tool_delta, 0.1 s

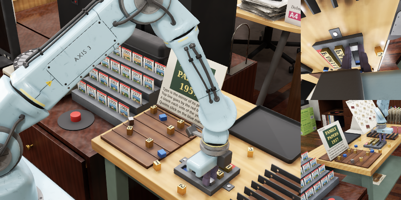R 149 744 839, 0 100 1, -72 1 -70, 16. Base. Camera 769, 0 53 85, 100 1 0

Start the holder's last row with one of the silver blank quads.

R501500501500500500494 B500500500
